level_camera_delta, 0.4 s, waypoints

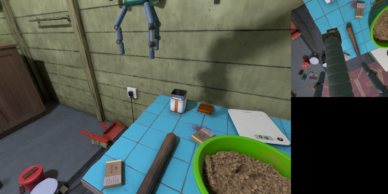R -11 98 470, 0 100 0, 98 0 -18, 128. Camera 451, -2 48 87, 100 5 0

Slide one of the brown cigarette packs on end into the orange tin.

R513512500501496504460
